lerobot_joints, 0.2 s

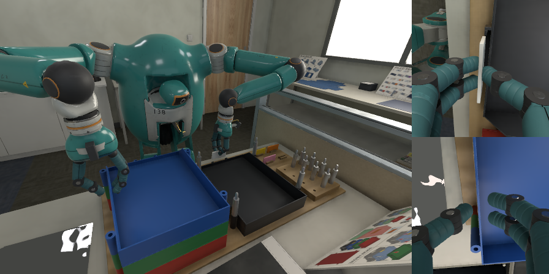R joints 91 63 -69 91 95 -88 -50, 524 -222 201, -1 6 -100, -13 99 6, 16, tips 0 -17 145, 12 16 147, -12 16 147. L joints 79 69 -85 140 -107 72 98, 270 174 71, -8 -6 -99, 99 13 -9, 0, tips 0 8 145, 12 -7 146, -12 -7 146. Torso joints 459. Base. Camera 929 -141 516, -83 32 -46, 35 94 2
{"right_j1.pos": 91.1, "right_j2.pos": 63.5, "right_j3.pos": -68.8, "right_j4.pos": 91.2, "right_j5.pos": 95.5, "right_j6.pos": -87.6, "right_j7.pos": -49.5, "right_grip.pos": 12, "right_thumb_x.pos": 0.0, "right_thumb_y.pos": -16.9, "right_thumb_z.pos": 145.4, "right_index_x.pos": 11.5, "right_index_y.pos": 15.9, "right_index_z.pos": 146.9, "right_middle_x.pos": -11.5, "right_middle_y.pos": 15.9, "right_middle_z.pos": 146.9, "left_j1.pos": 78.8, "left_j2.pos": 68.8, "left_j3.pos": -85.2, "left_j4.pos": 139.9, "left_j5.pos": -106.8, "left_j6.pos": 71.8, "left_j7.pos": 97.6, "left_grip.pos": 0, "left_thumb_x.pos": 0.0, "left_thumb_y.pos": 7.9, "left_thumb_z.pos": 144.6, "left_index_x.pos": 11.5, "left_index_y.pos": -7.0, "left_index_z.pos": 146.0, "left_middle_x.pos": -11.5, "left_middle_y.pos": -6.9, "left_middle_z.pos": 146.0, "t1.pos": 458.8, "forward.pos": 0.0, "left.pos": 0.0, "turn_left.pos": 0.0}

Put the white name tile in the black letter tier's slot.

{"right_j1.pos": 91.1, "right_j2.pos": 63.4, "right_j3.pos": -68.8, "right_j4.pos": 91.2, "right_j5.pos": 95.5, "right_j6.pos": -87.6, "right_j7.pos": -49.5, "right_grip.pos": 12, "right_thumb_x.pos": 0.0, "right_thumb_y.pos": -17.1, "right_thumb_z.pos": 145.5, "right_index_x.pos": 11.5, "right_index_y.pos": 15.6, "right_index_z.pos": 147.0, "right_middle_x.pos": -11.5, "right_middle_y.pos": 15.6, "right_middle_z.pos": 147.0, "left_j1.pos": 78.5, "left_j2.pos": 69.2, "left_j3.pos": -85.1, "left_j4.pos": 139.8, "left_j5.pos": -106.8, "left_j6.pos": 71.1, "left_j7.pos": 96.9, "left_grip.pos": 0, "left_thumb_x.pos": 0.0, "left_thumb_y.pos": -16.5, "left_thumb_z.pos": 130.0, "left_index_x.pos": 11.5, "left_index_y.pos": 11.9, "left_index_z.pos": 136.2, "left_middle_x.pos": -11.5, "left_middle_y.pos": 12.5, "left_middle_z.pos": 136.1, "t1.pos": 458.8, "forward.pos": 0.1, "left.pos": 0.0, "turn_left.pos": 0.0}
